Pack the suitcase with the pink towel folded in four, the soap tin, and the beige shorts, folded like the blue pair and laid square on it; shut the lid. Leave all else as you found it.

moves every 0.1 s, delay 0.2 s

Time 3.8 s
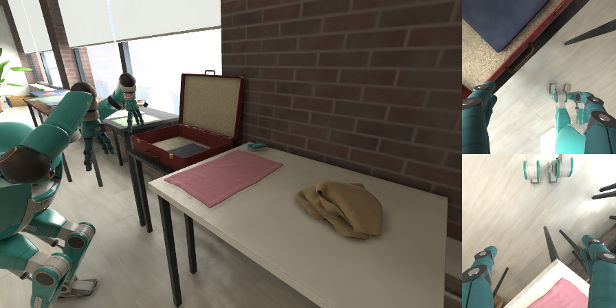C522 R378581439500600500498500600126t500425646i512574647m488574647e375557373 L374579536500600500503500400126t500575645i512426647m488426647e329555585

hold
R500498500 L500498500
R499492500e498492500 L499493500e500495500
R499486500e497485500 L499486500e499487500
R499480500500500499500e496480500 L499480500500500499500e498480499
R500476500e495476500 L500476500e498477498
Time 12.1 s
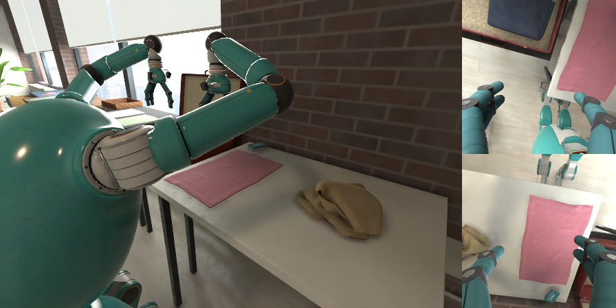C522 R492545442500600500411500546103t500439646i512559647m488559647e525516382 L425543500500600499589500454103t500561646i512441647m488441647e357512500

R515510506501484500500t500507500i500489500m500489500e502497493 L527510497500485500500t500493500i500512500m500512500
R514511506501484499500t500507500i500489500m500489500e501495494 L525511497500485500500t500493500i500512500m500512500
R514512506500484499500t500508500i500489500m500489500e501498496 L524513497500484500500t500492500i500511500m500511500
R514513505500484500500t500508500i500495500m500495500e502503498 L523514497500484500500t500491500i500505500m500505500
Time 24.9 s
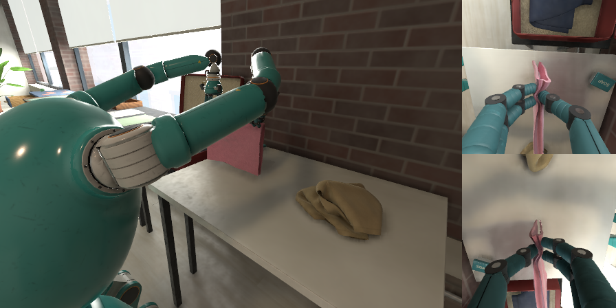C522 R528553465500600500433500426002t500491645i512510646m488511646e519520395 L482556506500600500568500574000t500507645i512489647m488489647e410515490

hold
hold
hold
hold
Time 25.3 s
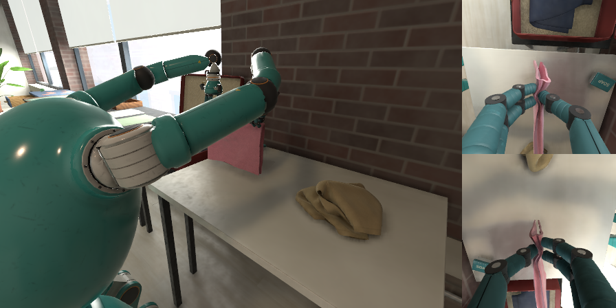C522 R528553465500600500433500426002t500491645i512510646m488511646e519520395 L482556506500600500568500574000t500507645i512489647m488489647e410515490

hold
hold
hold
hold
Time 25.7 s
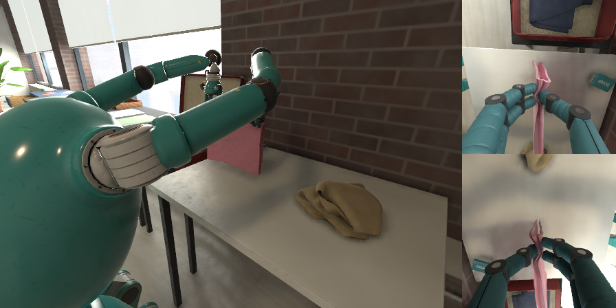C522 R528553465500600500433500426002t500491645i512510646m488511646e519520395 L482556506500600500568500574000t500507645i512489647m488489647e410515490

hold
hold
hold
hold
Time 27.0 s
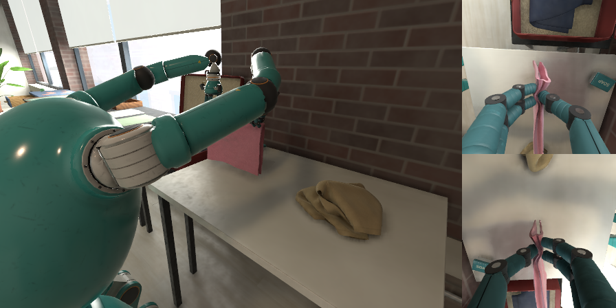C522 R528553465500600500433500426002t500491645i512510646m488511646e519520395 L482556506500600500568500574000t500507645i512489647m488489647e410515490

R489516488502501498500e515507481 L490516490502500498500
R489515488e512504483 L489516489501500498500
R489515488501500499500 L488516488501500498500
R490514488502500498500 L489515489502500498500
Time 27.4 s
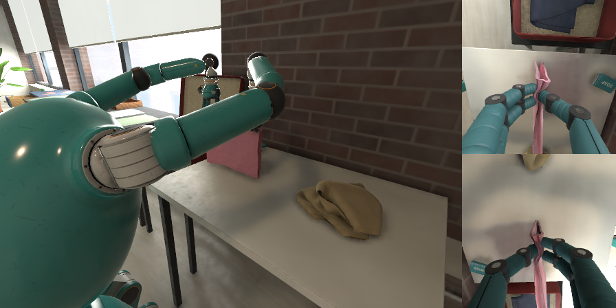C522 R524559461503600502432503427002t500491645i512510646m488511646e524523388 L478562502502600503568496574000t500507645i512489647m488489647e403517495

R490514488502500498500 L489515489e484502507
R489515488502500499500 L489515489501500499500e485501506
R489515488502500499500 L489515489502500498500
R490514488502500499500 L489516489502499498500
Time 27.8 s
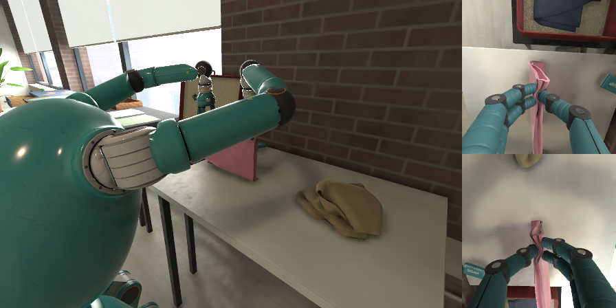C522 R519566456505600504432507427002t500491645i512510646m488510646e529526381 L474568497505600505568493573000t500507645i512489647m488489647e396518499

R489515489502499499500 L489516489502499499500
R489515489502499498500 L489516489502500499500
R490515488502500498500 L489516489502500498500
R490516488502500498500 L489516489502500498500
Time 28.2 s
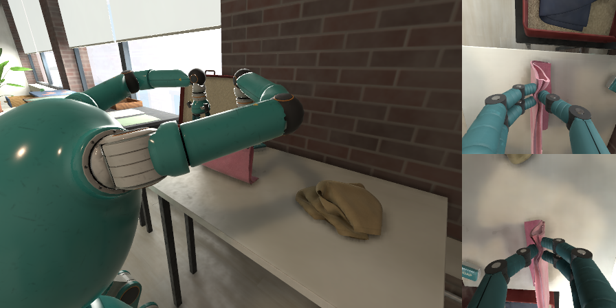C522 R515572451508599508433511427002t500491646i512510646m488510646e531529376 L469575492507599509567489573000t500507645i512489646m488489647e391520501

R490516489502500498500 L490516489502500498500
R490515488502500499500 L490516489502500498500
R490515488502500499500 L489516490501500498500
R490515489502500498500 L489516490502500498500
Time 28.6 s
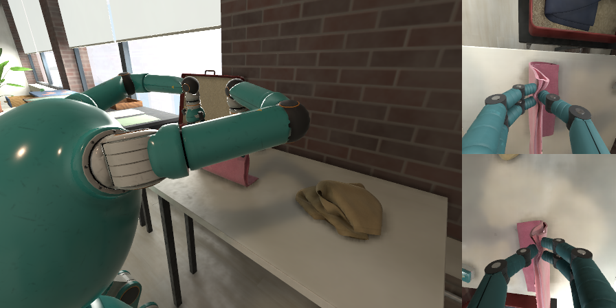C522 R510579446511599511433515427002t500491646i512510646m488510646e533532371 L464582487511599512567484573000t500507645i512489646m488490647e387522502

R489516489502500498500 L490516489
R489516488502500499500e502504493 L489516489502500499500
R490516488502500499500e502504493 L489516490502500498500
R490515489502500498500e502505494 L490516490502500498500
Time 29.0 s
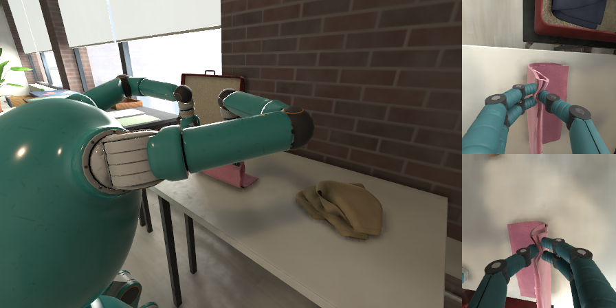C522 R506586441514598514434519428002t500491646i512510646m488510646e535534368 L460589482513598514566481572000t500507645i512490646m488490647e384525504

R490515489e501504496 L490516489502500499500
R490516489501500499500e502506495 L490516489501500499500
R490517488502500499500 L490517489501500498500
R490516489502500498500 L489516489502500498500
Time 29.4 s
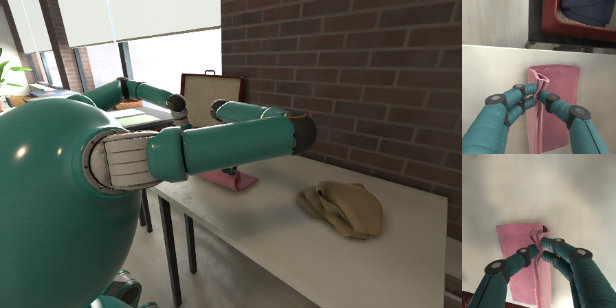C522 R501593436516597516434523428002t500491646i512510646m488510646e535537366 L455596477515597517566477572000t500507645i512490646m488490647e382527504

R489515489502500498500 L489516489502500499500
R489515488 L489516489502500499500e501505501
R489515487501500499500 L489515489502500499500e503506500
R489514488501500499500 L489514489501500499500e502507500
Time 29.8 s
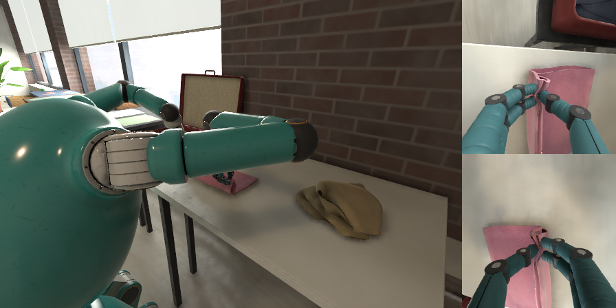C522 R497600431518596519435527429002t500490646i512510646m488510646e536540364 L451603472518596520565473571000t500507645i512490646m488490647e382531505

R488513488501500499500 L488514488501500499500
R489512488501500499500 L489513489501500499500
R493508492 L493509493
hold
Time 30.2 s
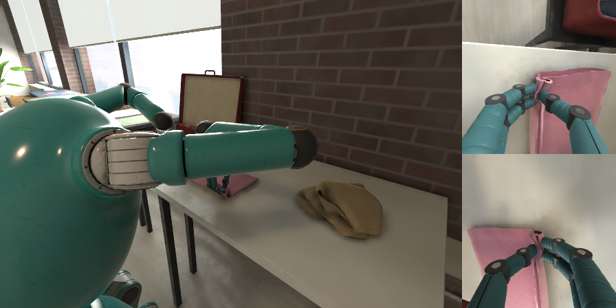C522 R492606426520596521435529429002t500490646i512509646m488510646e536544364 L446609467519596522565471570000t500507646i512490646m488490647e383534505

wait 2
Rt500519490i500487495m500488495 Lt500482490i500513494m500514494
Rt500500497i500504499m500503499 Lt500501497i500497498m500497498
Rt500479500i500520501m500521501 Lt500523500i500480500m500480500
Rt500476500i500527501m500525501 Lt500530500i500477501m500477500
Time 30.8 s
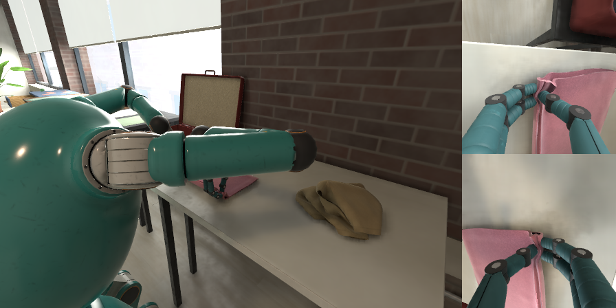C522 R491608424520596521435529429003t500490646i512510646m488510646e536545365 L445611466520596522565471570001t500507646i512490646m488490647e383535505

Rt500472500i500526500m500527501 Lt500530501i500474501m500474501
Rt500484500i500516500m500515500 Lt500517500i500485500m500484500
Ri500506500m500507500 Lt500506500m500492500
Rt500498500m500501500 Lm500498500
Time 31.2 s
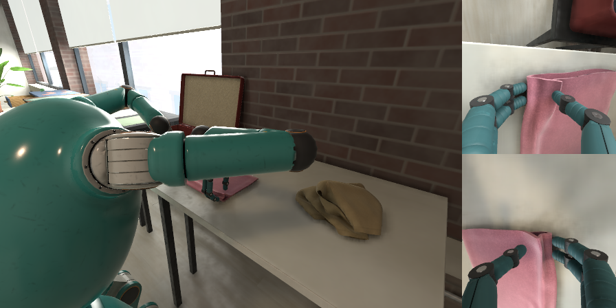C522 R491608424520596521435529429053t500465646i512535647m488535647e536545365 L445611466519596522565471570053t500536646i512466647m488466647e383535505

hold
hold
R500497500 L500496500
R500490500500500501500 L500489499
R500484500499500501500 L499484499499500501500
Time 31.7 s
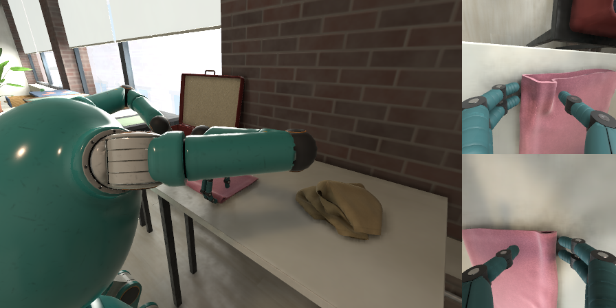C522 R491608424520596521435529429060t500460646i512538647m488538647e536544365 L445611466519596522565471570060t500539646i512462646m488462647e383534505

R499482499499500501500 L499482499498500502500
R500483499499500502500 L500482500
R500483500498500502500 L500483499498500501500
R500487500 L499487499e498488498
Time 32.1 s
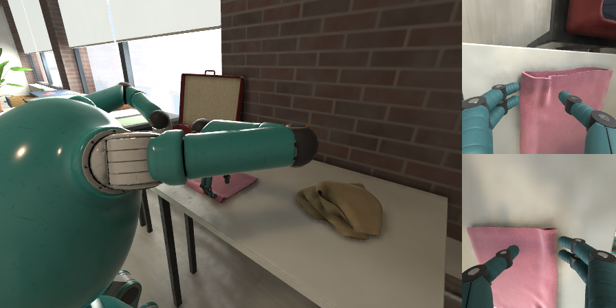C522 R490601424519596520435527429060t500460646i512538647m488538647e536540363 L445604466518596520565473571060t500539646i512462646m488462647e382530505

R500494500 L499494500499499501500e500493498
hold
L501500500500500500500
L500501500
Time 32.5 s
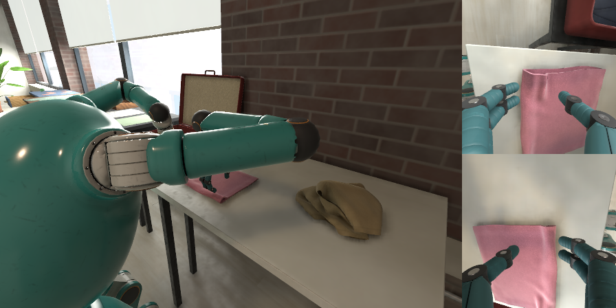C522 R491596424517597519435525429060t500460646i512538647m488538647e536538363 L444599465517597518565475572060t500539646i512462646m488462647e381527505

hold
R500499501500501501500 L501499502500501500500
R499496502499506502500 L508496509499507502500
R499493502498512504500 L516492516498512504500
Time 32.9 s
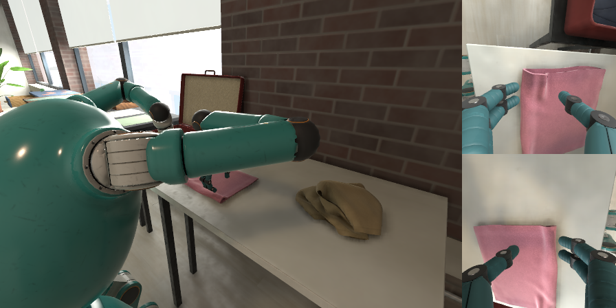C522 R491596424517597518434525429060t500460646i512538647m488538647e536538363 L445599466517597518566475571060t500539646i512462646m488462647e381527505

R499492503498515505500 L520491518498515505500
R499493504497515505500 L520492517498516505500
R497493504497515505500e498494508 L520492516498516505500
R496493504498515504500 L520492515498515504500
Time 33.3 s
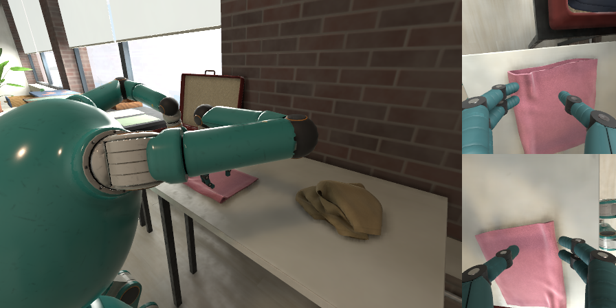C522 R490593425513598512420518443060t500460646i512538647m488538647e535537366 L452596473513598512581482556060t500539646i512462646m488462647e382526504

R496494505498515504500 L520493513498515504500
R496495505497515505500 L520495513498516505500e516497496
R496496506497516505500 L520496512498516505500e516499496
R496497506498515505500 L519496511498515504500e517503496
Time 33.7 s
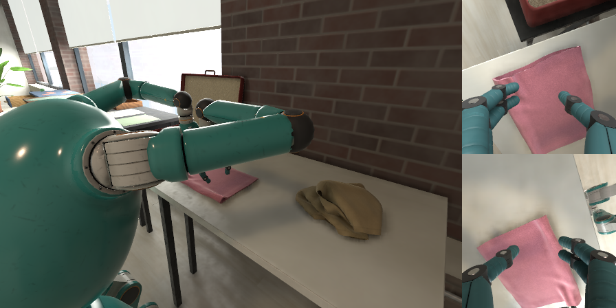C522 R488591427509599506408510463060t500460646i512538647m488538647e534535370 L461593479509599506593490536060t500539646i512462646m488462647e387526503

R495497506498515505500 L518497510498515504500e518502495
R494498506498515505500 L518497509498515504500e520503494
R494499506498515504500 L518498507498516504500e521503493
R494500506499516503500 L517500506499516503500
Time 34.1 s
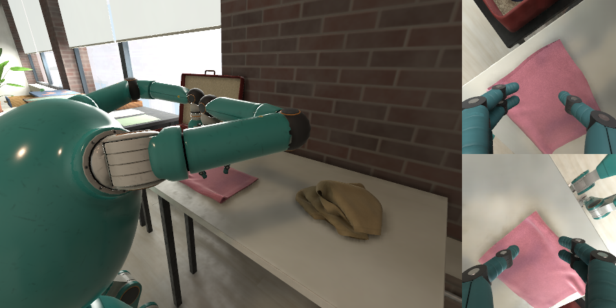C522 R486589430502600501401502485060t500460646i512538647m488538647e533535373 L469591484503600502599497515060t500539646i512462646m488462647e395527501

R493500507500516501500 L518500505500516501500
R491501507500516500500 L518500504500516500500
R491501508500516500500 L519500503500516500500
R490501509500516500500 L520501501500516500500
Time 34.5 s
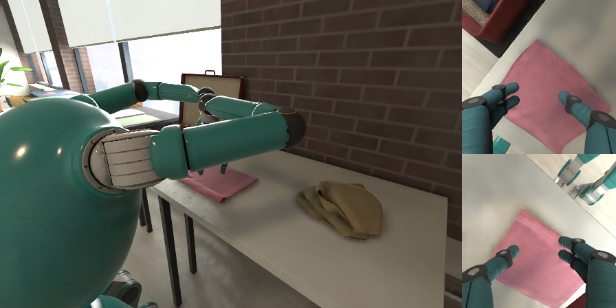C522 R482589432500600500400500510060t500460646i512538647m488538647e532535377 L477592486500600500599500490060t500539646i512462646m488462647e403529498

R490501510500516500500 L521501499501516500500
R489501511500516500500 L521502498501516499500
R488502511500516501500 L522502497500516499500
R487503511500516501500 L522503496500516500500
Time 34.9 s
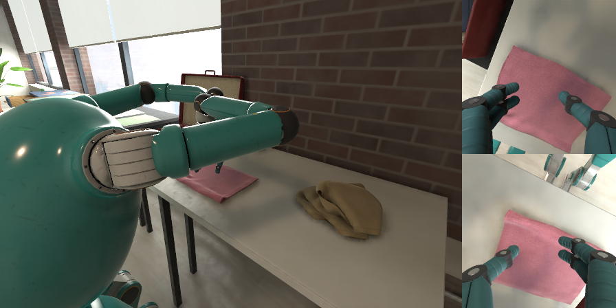C522 R478590437500600500406500534060t500460646i512538647m488538647e529536383 L486592486500600500594500466060t500539646i512462646m488462647e412530494

R486504512500516500500 L522503494500516500500
R486504512500516500500e490498517 L522504493500516500500
R486504513500516500500 L522505492500516500500
R486504512500515500500 L520505492501515499500
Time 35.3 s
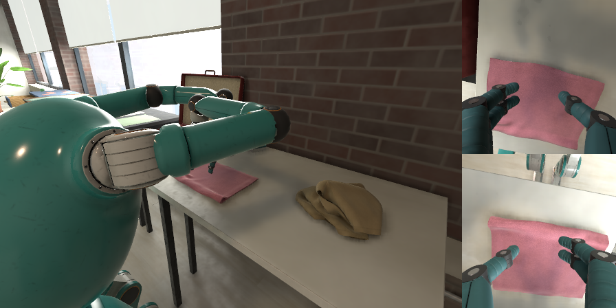C522 R472591442500600500417500556060t500460646i512538647m488538647e525536390 L496594484500600500583500444060t500539646i512462646m488462647e421533487

R491503508500509500500 L513503495501510499500
hold
R500500500 L500501500500500500500
hold
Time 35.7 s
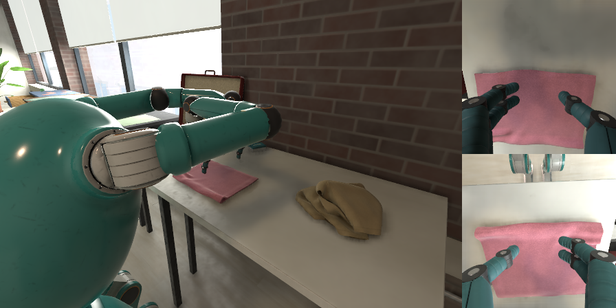C522 R468593446500600499426500567060t500460646i512538647m488538647e522536395 L501595482500600500573500432060t500539646i512462646m488462647e427534482

R501502500 L500503499
R502513501 L498513499
R503525502 L497525499
R503530502 L496530500499499500500
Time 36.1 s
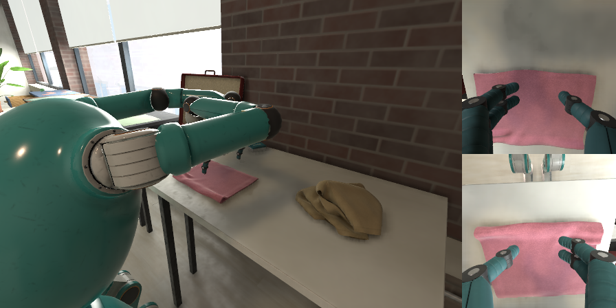C522 R469595446500600500426500567060t500460646i512538647m488538647e522538395 L501598481500600500574500432060t500539646i512462646m488462647e426535483

R504528502501500500500 L496529499
R502517501 L498517499
R501505500 L499506500
R500500500 L500500500
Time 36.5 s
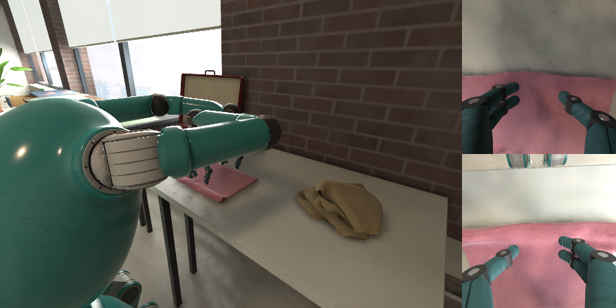C522 R470606447500600500426500567060t500460646i512538647m488538647e523544394 L499609481500600499574500433060t500539646i512462646m488462647e425541484

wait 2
R500501500 L500501500
R500503500 L500503500
R500504500 L500504500
R500504500 L500504500
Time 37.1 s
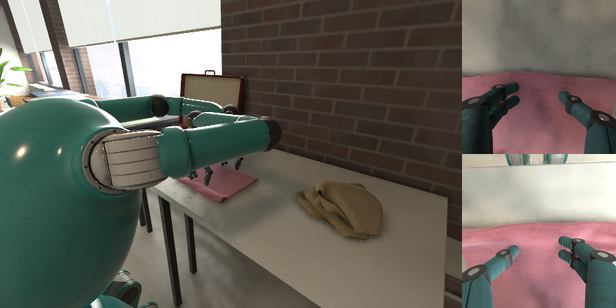C522 R470606446500600500426500567060t500460646i512538647m488538647e523545394 L499609481500600500574500433060t500539646i512462646m488462647e425542484

R500503500 L500504500
R500503500 L500504500
R500504500 L500504500
R500504500 L500504500
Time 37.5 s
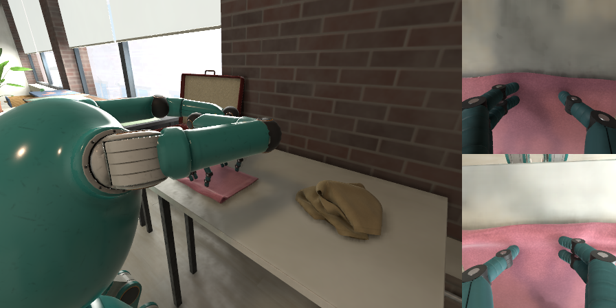C522 R470608447500600500426500567060t500460646i512538647m488538647e523546394 L499611481500600499574500433060t500539646i512462646m488462647e425543484

R500503500 L500504500
R500503500 L500504500
R500504500 L500504500
R500504500 L500504500
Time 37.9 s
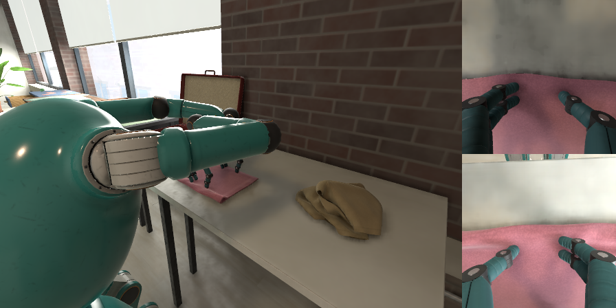C522 R470609447500600500426500567060t500460646i512538647m488538647e523547394 L499613481500600500574500433060t500539646i512462646m488462647e425544484

R500504500
R500504500 L500503500
Ri500500499 L500504500
R500503500t500501500
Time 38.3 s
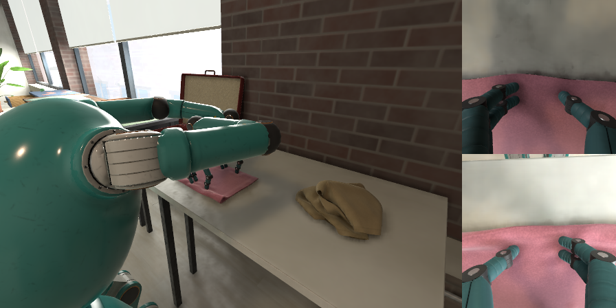C522 R470611447500600501426500567060t500460646i512538647m488538647e523547394 L499613481500600500574500433060t500539646i512462646m488462647e426544484

Li500501501
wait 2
Rt500505500i500495501m500495500 Lt500495500i500505500m500505500
R500503500
Li500505500
Rt500505500i500495500m500495500 Lt500495500i500505500m500505500
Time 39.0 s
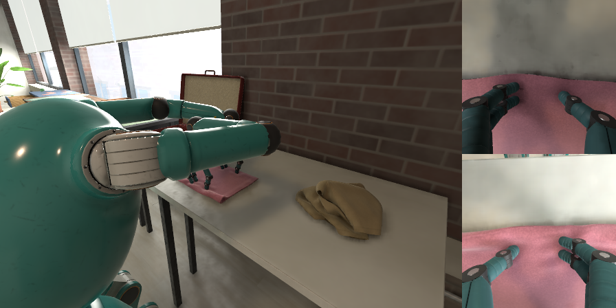C522 R470611447500600501426499567058t500462646i512537646m488537647e523548394 L499613481500600500574500433058t500538646i512463647m488462646e426544484

Rt500505500i500495500m500495500 Lt500495500i500505500m500505500
R501504499t500505500i500495500m500495500 Lt500495500i500506500
Rt500505500i500495500m500495500 Lt500495500i500506500m500505501
Rt500505500i500495500m500495500 Lt500494500i500506500
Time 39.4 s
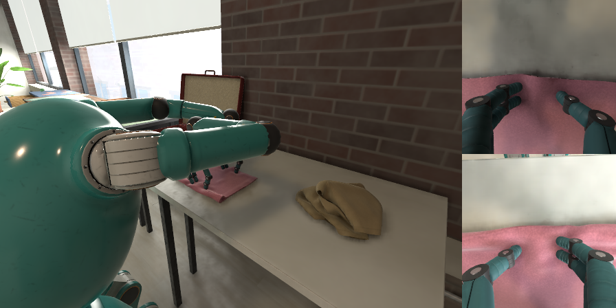C522 R470611447500600501426499567051t500465646i512533647m488533647e523548394 L499613481500600500574500433050t500534646i512468647m488466646e426544484

Rt500505500i500495500m500495500 Li500506499m500505500
R500503500t500505500i500495500m500495500 Lt500494500i500506500m500505500
Rt500505500i500495500m500495500 Lt500494500i500506500m500506500
R501504500t500506500i500495500m500495500 Lt500494500i500505500
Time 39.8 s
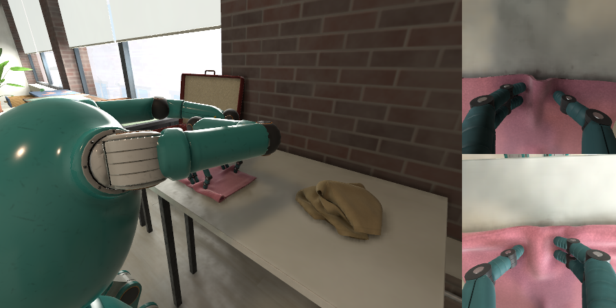C522 R470611447500600501426499567044t500469646i512529647m488530647e523548394 L499613481500600500574500433042t500530646i512474647m488469647e426544484

Rt500506500i500495500m500495500 Lt500494500i500506500m500505500
Rt500506500i500495500m500495500 Lt500494500i500506500m500505500
Rt500506500i500495500m500495500 Lt500494500i500506500m500505500
Rt500506500i500495500m500495500 Lt500494500i500506500m500505500
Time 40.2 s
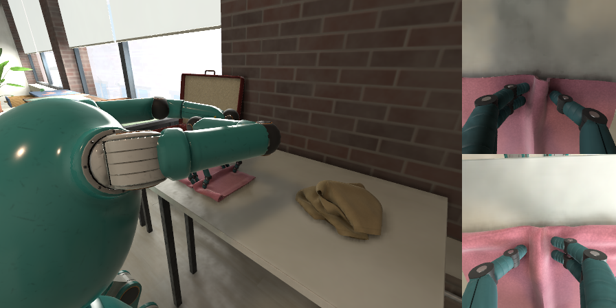C522 R470611447500600501426499567034t500474646i512525647m488525647e523548394 L499613481500600500574500433031t500524646i512479647m488473647e426544484

Rt500506500i500495500m500495500 Lt500494499i500506499m500505500
Rt500506500i500495500m500495500 Lt500494499i500506499m500505500
Rt500506500i500494500m500495500 Lt500494499i500506499m500505500
Rt500501500m500494500 Lt500495500i500506500m500505500
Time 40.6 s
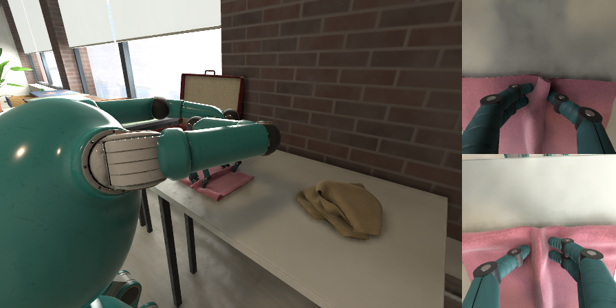C522 R470611447500600501426499567026t500478646i512521647m488522647e523547394 L499613481500600500574500433020t500518646i512485647m488477646e426544484

Rt500500499i500494499 Lt500496500m500505500
Ri500494499m500494499 Lt500495500i500506500m500505500
Ri500494500m500494500 Lt500500499i500507499m500505500
R501503499m500494500 Li500507499m500505500
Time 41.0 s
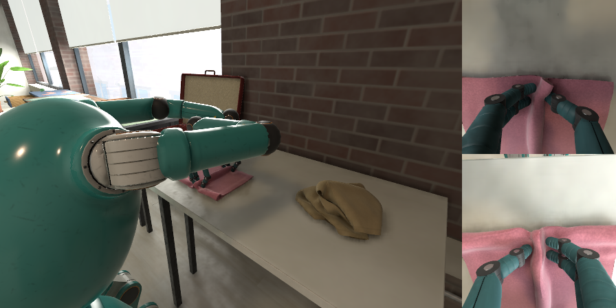C522 R470611447500600501426499567020t500480646i512517647m488517647e523548394 L499613481500600500574500433013t500515646i512489647m488481647e426544484

Ri500495500m500495500 Li500508499m500506500
Ri500494499m500494499 Li500507499m500506500
Ri500494499m500493499 Lt500501500i500507499m500506500
Ri500494499 Li500502499m500506500
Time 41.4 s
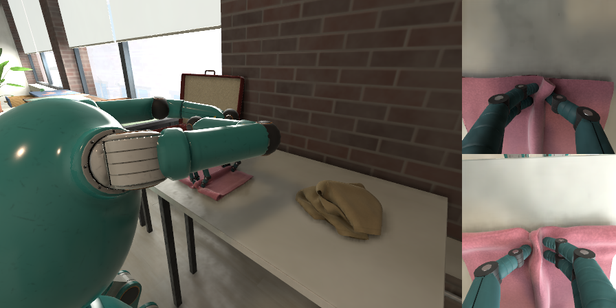C522 R470611447500600501426499567016t500480645i512513647m488513647e523547394 L499613481500600500574500433011t500517645i512493648m488484647e425544484

Ri500495500m500494500 Lm500507499
Ri500495500m500494500 Lt500498500i500504498m500503499
Ri500495500m500494500 Lt500495499i500507498m500504498
R501504499i500494499m500493499 Lt500492497i500509496m500506497
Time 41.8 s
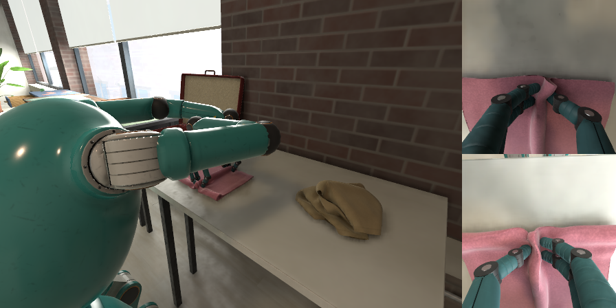C522 R470611447500600501426499567012t500479645i512509647m488509647e523547394 L499613481500600500574500433010t500518645i512494648m488488647e425544484

Ri500493499m500495499 Lt500487495i500513495m500510496
R501503499i500493499m500498499 L501503500t500480491i500518491m500516493
Rt500506498i500495497m500493497 Lt500479490i500519490m500516493
Rt500515495i500489494m500487494
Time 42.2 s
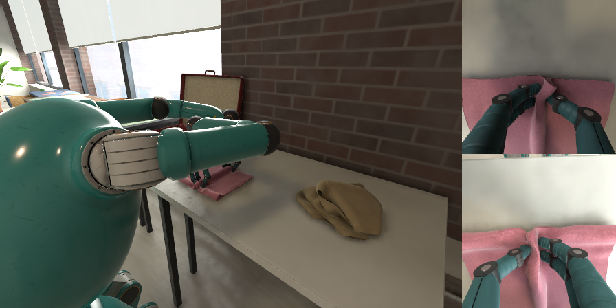C522 R470611447500600501426499567010t500478646i512506647m488506648e523547394 L499613481500600500574500433006t500516645i512496647m488490646e426544484

R501503499t500522491i500484491m500482491
R501502499t500523490i500484491m500482490 L500502500
Rm500483491
Ri500485492
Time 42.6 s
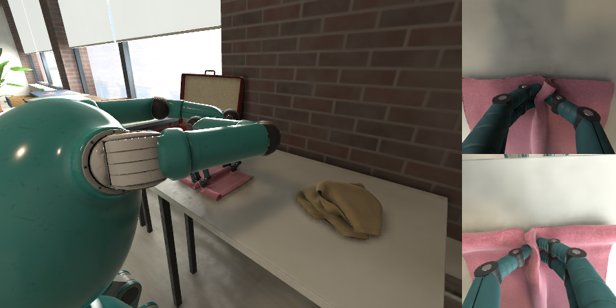C522 R470611447500600501426500567004t500482645i512503646m488503646e523547394 L499613481500600500574500433004t500515644i512497647m488491645e425544484

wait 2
R500492500 L500492500
R500482500 L500482500
R500476500500501500500 L501476500
R500476499 L500476500
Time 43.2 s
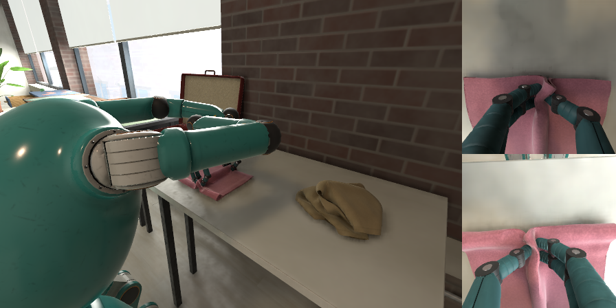C522 R470607447500600501426500567004t500482645i512503646m488503646e523545394 L499609481500600500574500433004t500515644i512497647m488492645e425542484

R500476500499500500500 L500476500500501500500
R500476500 L500476500
R500476500 L500476500
R500476500 L500476500
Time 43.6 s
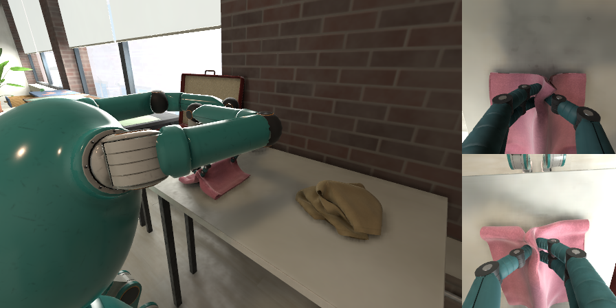C522 R470596447500600500426500568004t500482645i512503646m488503646e523540394 L499599481500600500573500432004t500515644i512497647m488492645e425536484

R500476500 L500476500
R500476500 L500476500
R501476500 L500477500
R501476500e498483499 L500476500
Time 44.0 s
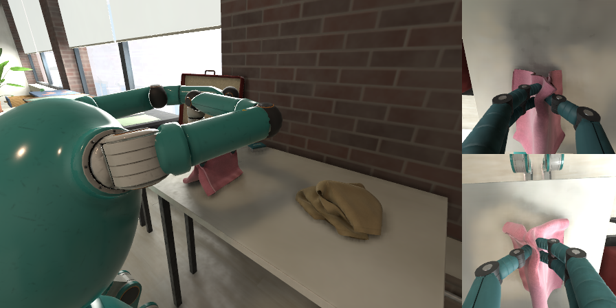C522 R470585446500600500426500568004t500482645i512503646m488503646e522534394 L499588481500600500573500432004t500515644i512497647m488492645e425531484

R500477500 L500476500
R500477500 L500476499
R500476501 L500477499
R500476501 L501475500
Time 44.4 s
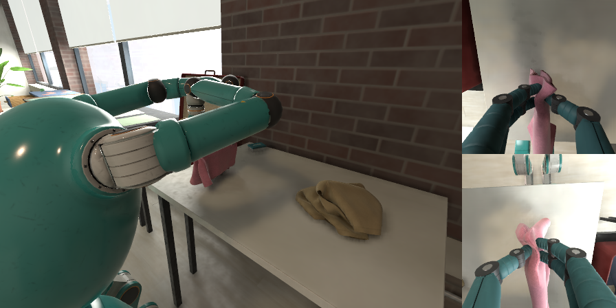C522 R470575446500600500426500568004t500482645i512503646m488503646e522528394 L499578481500600500574500432004t500515644i512497647m488492645e425525482

R500476500 L500476500
R500478500 L500478500
R500486500 L500487500
L500495500
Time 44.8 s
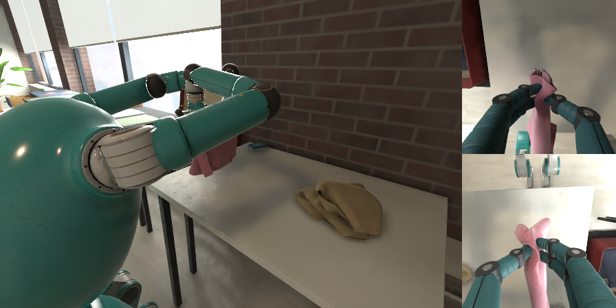C522 R470564447500600500426500568004t500482645i512503646m488503646e520522394 L500567481500600500574500432004t500515644i512497647m488492645e426520480

L500500500
hold
hold
hold
